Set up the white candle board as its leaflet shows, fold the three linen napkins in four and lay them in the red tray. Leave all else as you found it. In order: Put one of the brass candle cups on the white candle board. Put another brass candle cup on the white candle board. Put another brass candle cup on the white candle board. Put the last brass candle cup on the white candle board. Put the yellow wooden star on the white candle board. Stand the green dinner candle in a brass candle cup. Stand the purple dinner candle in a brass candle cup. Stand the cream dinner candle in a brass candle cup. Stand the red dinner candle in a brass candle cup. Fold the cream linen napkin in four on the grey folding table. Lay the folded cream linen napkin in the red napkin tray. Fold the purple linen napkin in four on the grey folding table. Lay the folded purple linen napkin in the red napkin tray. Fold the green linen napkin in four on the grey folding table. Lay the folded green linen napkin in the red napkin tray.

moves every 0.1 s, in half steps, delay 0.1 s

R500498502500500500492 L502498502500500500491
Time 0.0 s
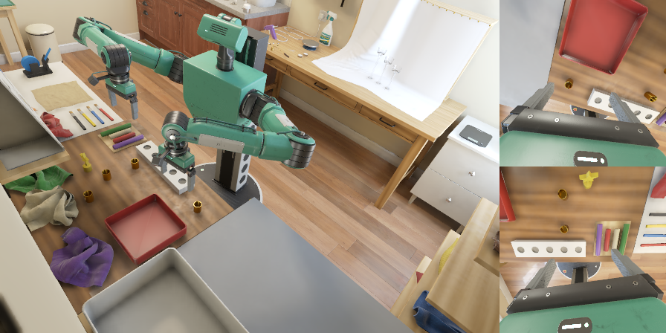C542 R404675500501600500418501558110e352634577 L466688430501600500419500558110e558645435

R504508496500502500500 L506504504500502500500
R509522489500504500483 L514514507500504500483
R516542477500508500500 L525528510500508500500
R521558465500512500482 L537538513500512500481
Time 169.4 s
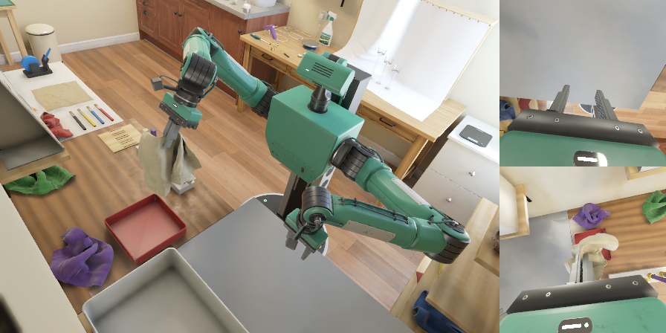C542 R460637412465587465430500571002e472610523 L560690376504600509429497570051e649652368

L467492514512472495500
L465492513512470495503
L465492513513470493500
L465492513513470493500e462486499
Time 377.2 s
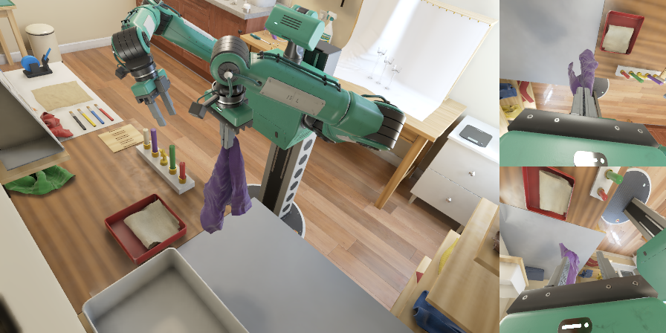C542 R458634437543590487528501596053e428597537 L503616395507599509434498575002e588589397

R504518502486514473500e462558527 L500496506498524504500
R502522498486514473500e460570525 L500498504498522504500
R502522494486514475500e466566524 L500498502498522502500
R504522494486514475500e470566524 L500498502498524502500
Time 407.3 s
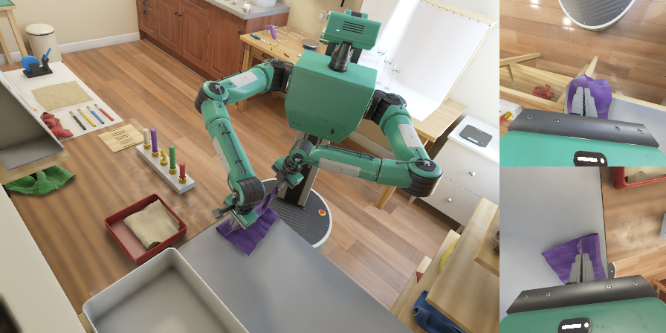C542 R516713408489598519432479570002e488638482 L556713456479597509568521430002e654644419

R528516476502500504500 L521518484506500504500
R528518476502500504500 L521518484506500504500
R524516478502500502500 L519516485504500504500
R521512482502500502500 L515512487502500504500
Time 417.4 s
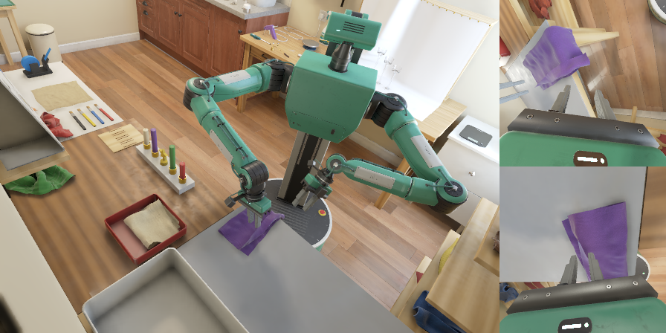C542 R534714412516598491432518571022e474642494 L579719441454583467585552512048e690667424

R510504521492500493500 L504508504493484516500
R510504521492500493500e487502515 L502510506492496525500
R513504519494500494500 L501512508492500531500
R513504519494500494503 L499514508492502531505
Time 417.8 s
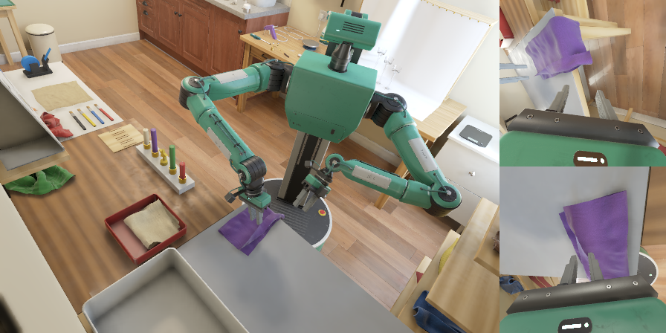C542 R536716416521597485433526569022e470643498 L580721442449575458576562519053e692674426

R511506519493500491500 L497516510492502531500
R509506519493500491500 L495516512492502531500
R511506519492500493500 L495516512492502531500
R510506521494500494500 L495518510492502531505e535542541
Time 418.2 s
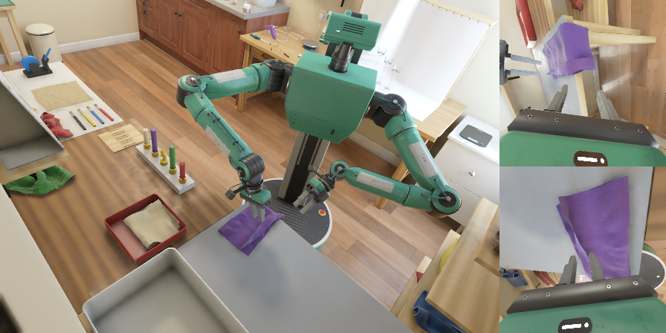C542 R538717420527594480434533568025e467645503 L579724444433558454558580515058e702685434

R510506521494500494500 L497518510491502533500e533544545
R511506519492500493500 L497516512491502533500
R511506519492500493500 L497516512492500531500
R511504519492500493500 L497516512492500531505
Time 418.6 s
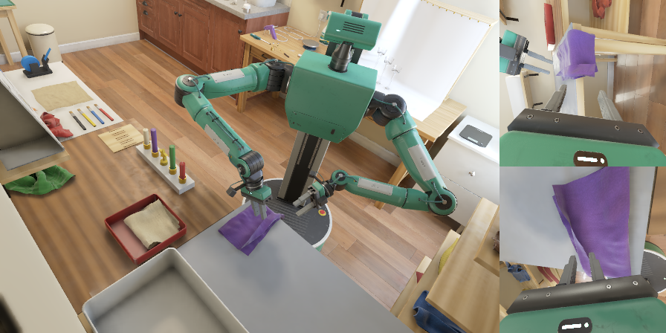C542 R541719425531591474436540566025e463648507 L578729446419534452534594509063e711698446

R510506521492500493500 L497516512490502531500
R510506521494500494500 L499514512490502531500
R511504517494500494500 L499512512492502527500
R507502515494500494500 L499512510494502524500
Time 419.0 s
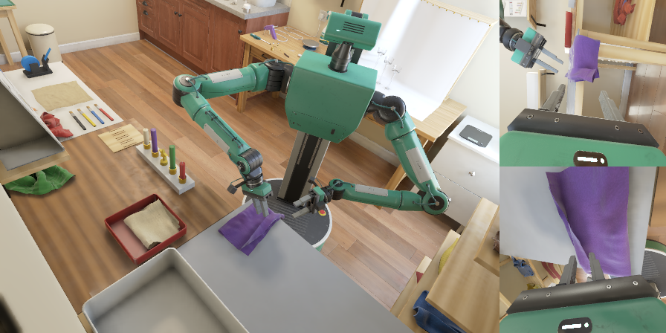C542 R543721428535589470438546564025e461649511 L577732448414514451514599504068e714706455

R505502512 L500506506495500518500
R504502506498500498500 L500504506497500512503
hold
hold
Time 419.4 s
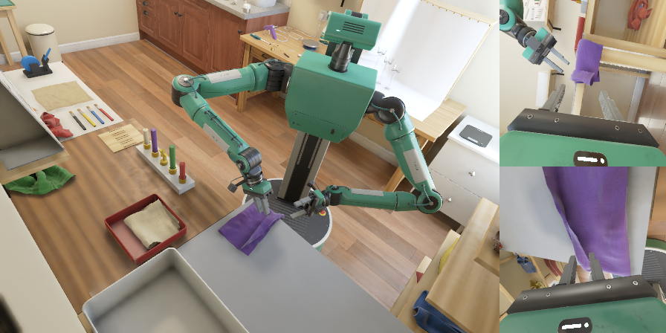C542 R544721430538587468440550563025e460651513 L577734449413500452500600501071e714711461

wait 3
R502498502
hold
L502498500
hold
hold
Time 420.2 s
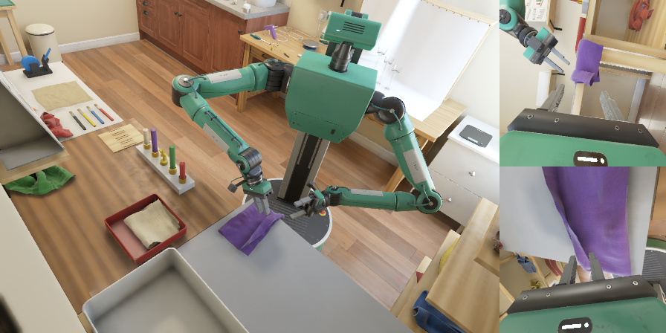C542 R544722430538587468440550563025e460651513 L577734449413500452500600501071e714711461

hold
R500502500500500500503
R500504498500500500507
R502508496
R504510494500500500503
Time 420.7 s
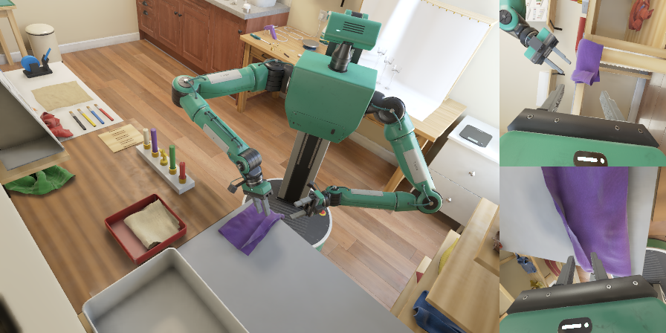C542 R544722430538587468440550563032e460652513 L577734449413500452500600501071e714711461

R503512492
R503512490
R507510490
R511506491
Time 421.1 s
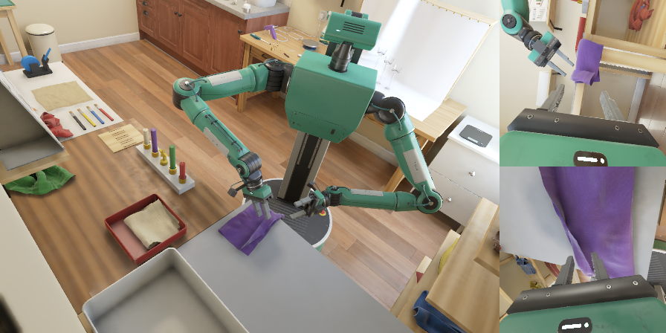C542 R545725428538587468440550563035e461653511 L577734449413500452500600501071e714711461

R513500491
R517498493e511498483
R516500499e509498487
R516498503e505498492
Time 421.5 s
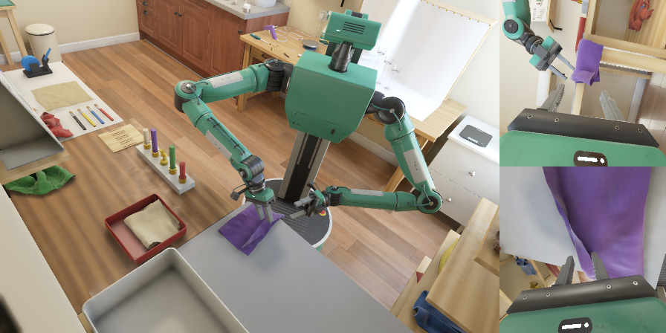C542 R547726426538587468440550563035e463654508 L577734449413500452500600501071e714711461

R516498505e507502490
R514498505e505498492
R510498505e502500496
R506498504
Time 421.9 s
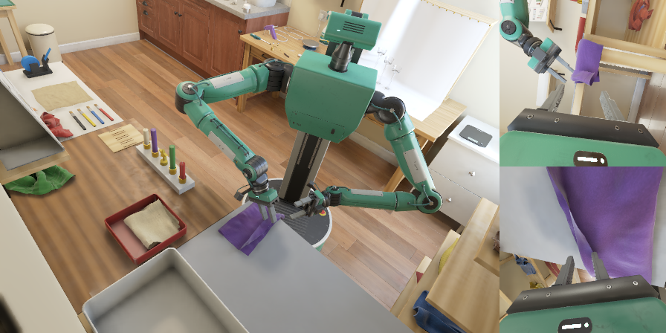C542 R551726426538587468440550563035e465653506 L577734449413500452500600501071e714711461

R504500504
R502498502
hold
hold
hold
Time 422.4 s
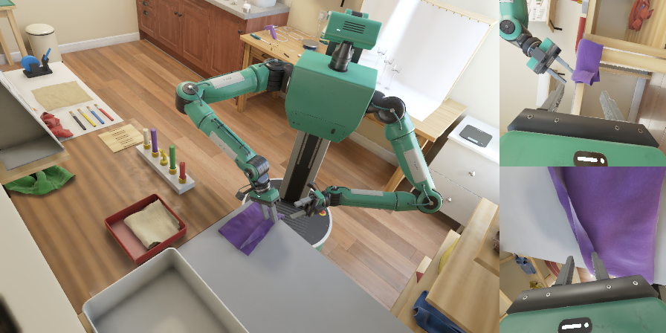C542 R552726426538587468440550563035e465653505 L577734449413500452500600501071e714711461

hold
R500498500
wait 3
R496498504
R492498505
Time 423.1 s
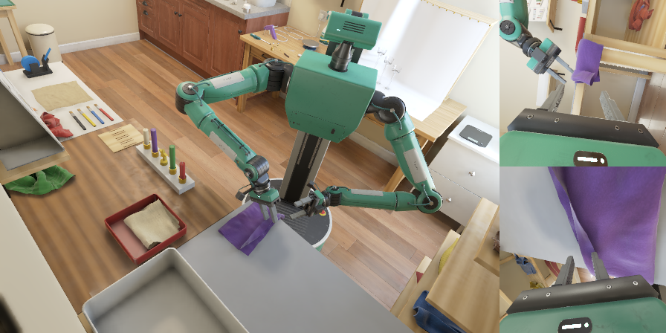C542 R551726426538587468440550563035e465653505 L577734449413500452500600501071e714711461

R485498509
R481498511
R479498506
R480498501
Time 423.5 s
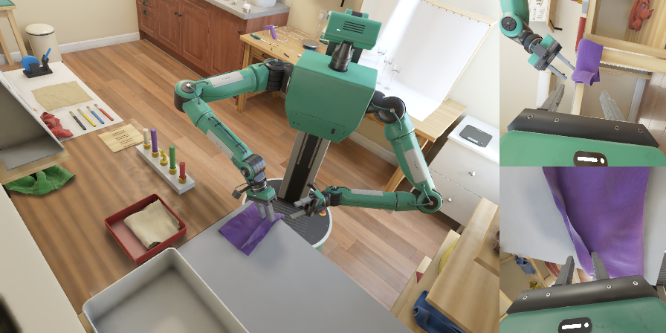C542 R548726428538587468440550563035e463653508 L577734449413500452500600501071e714711461

R482498493
R483500485
R485500481
R487500483
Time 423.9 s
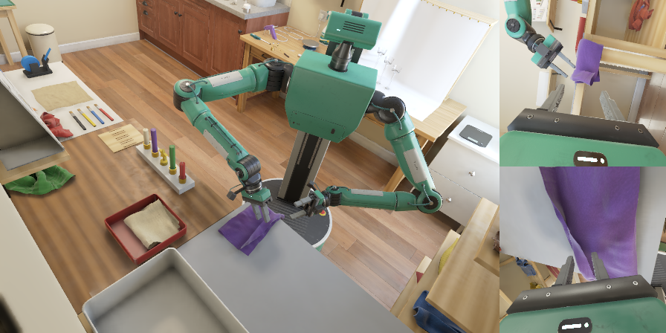C542 R544726425538587468440550563035e462654510 L577734449413500452500600501071e714711461

R487500483
R489500481e507496488
R499500482e509496485
R511500483
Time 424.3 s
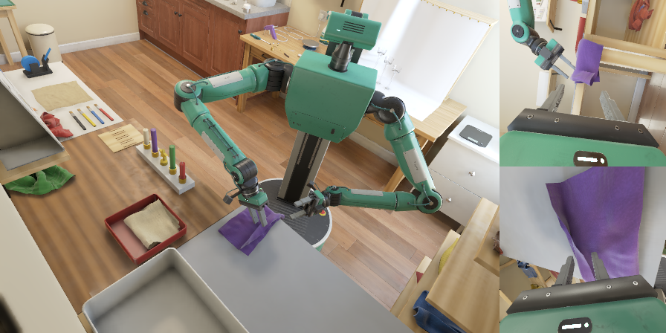C542 R541727420538587468440550563035e463654508 L577734449413500452500600500071e714711461

R515498485
R513498489
R509498493
R506500496
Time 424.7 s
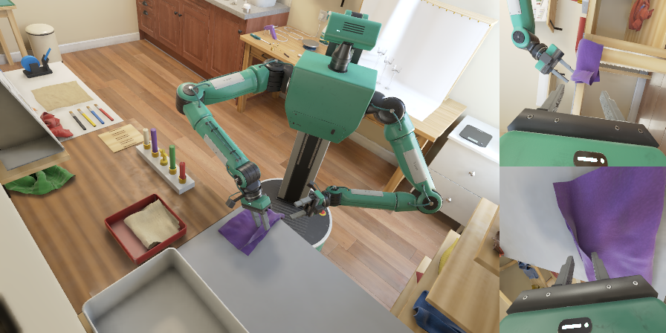C542 R544727417538587468440550563035e465654505 L577734449413500452500600500071e714711461

R504498498
R502498500
hold
hold
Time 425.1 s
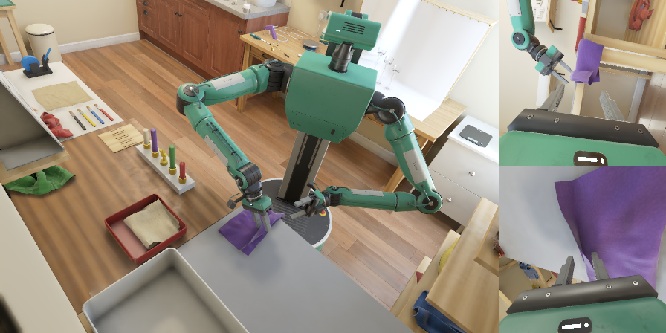C542 R544727417538587468440550563035e466654504 L577734449413500452500600501071e714711461

hold
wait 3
R504498504
R508498507
R511498509
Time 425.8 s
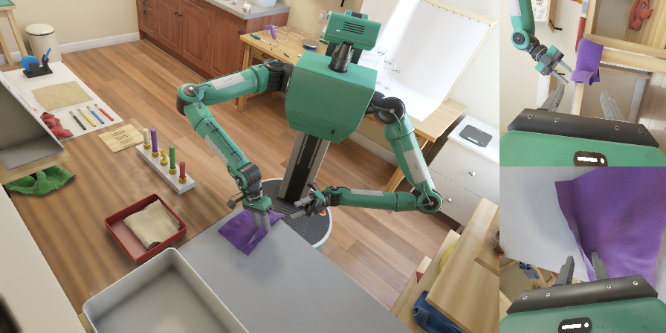C542 R545727417538587468440550563035e466654504 L577734449413500452500600501071e714711461

R513498511
R513498513
R515498515
R515498517
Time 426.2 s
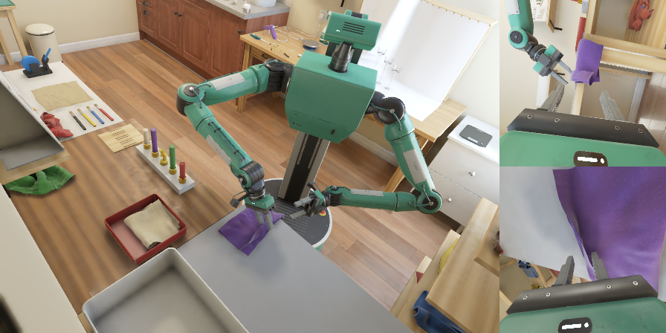C542 R547727419538587468440550563035e466654504 L577734449413500452500600501071e714711461

R513498517
R513498517
R513498517
R511498517
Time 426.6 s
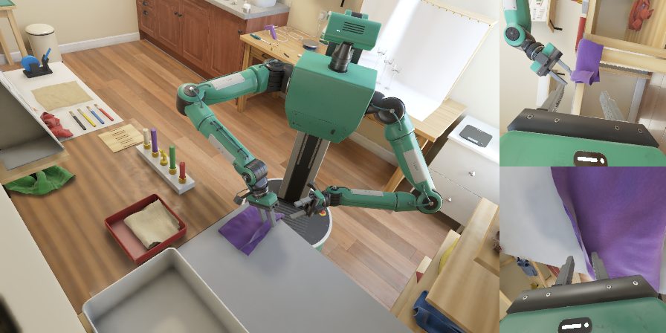C542 R550727422538587468440550563035e466654504 L577734449413500452500600501071e714711461

R511498517
R511500515
R509500513e502494496
R507498511
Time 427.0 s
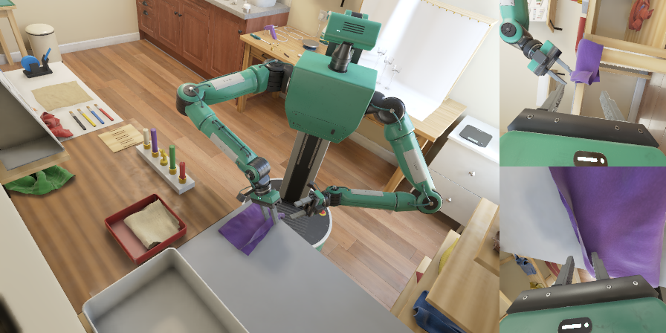C542 R553727425538587468440550563035e466654504 L577734449413500452500600501071e714711461

R506496506
hold
hold
hold
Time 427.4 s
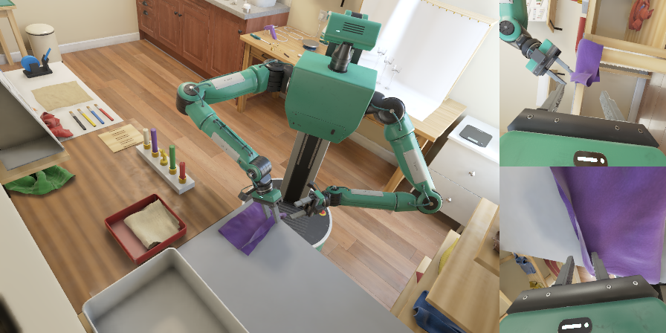C542 R554727426538587468440550563035e466653504 L577734449413500452500600501071e714711461

hold
hold
hold
R502500502502500502500
R502500502506500506496
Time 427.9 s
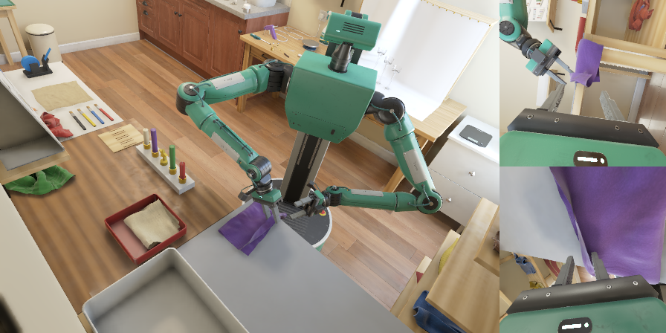C542 R554727426538587468440550563035e466653504 L577734449413500452500600501071e714711461

R502498500509500509500
R504498500511500511496
R506498500513500513500
R504498500513500515497
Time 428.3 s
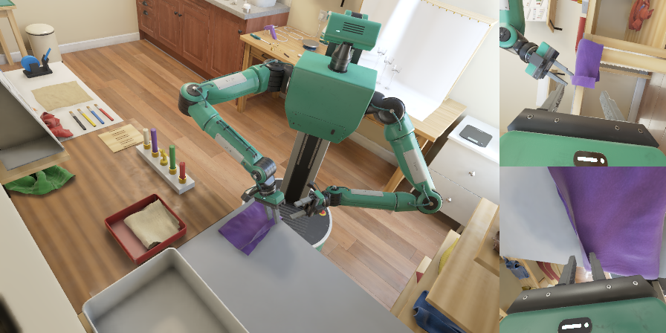C542 R555727426532591475437540566027e469651500 L577734449413500452500600501071e714711461

R504498500513498513500
R502498500511500511500
R500498500507500509500
R502498502504500504500
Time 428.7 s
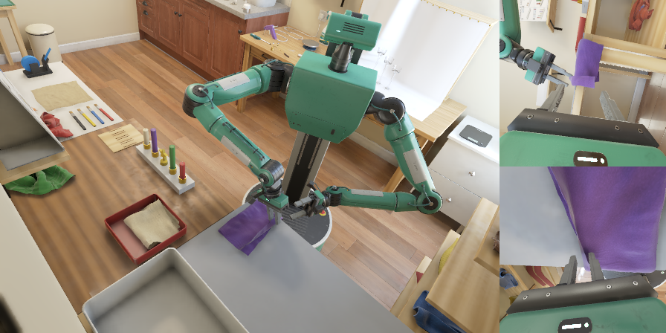C542 R555727426523596484433528569024e474648494 L577734449413500452500600501071e714712461

R500498502502500502500
hold
hold
hold
